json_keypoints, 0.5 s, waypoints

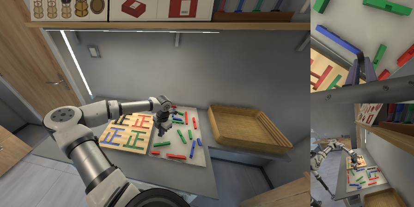R 652 -14 68, 0 0 -100, -71 -70 0, 13. Base. Head 3 38. Camera 256 4 600, 79 4 -62, 5 -100 0
{"arm": {"points": [651.9, -13.5, 188.4, 664.0, -2.1, 68.4, 640.3, -25.3, 68.4]}, "base": [0.0, 0.0, 0.000], "head": [0.052, 0.664]}

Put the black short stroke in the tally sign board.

{"arm": {"points": [714.7, 103.4, 189.3, 713.5, 113.3, 69.3, 717.3, 93.3, 69.3]}, "base": [0.5, -0.5, 0.000], "head": [0.049, 0.666]}
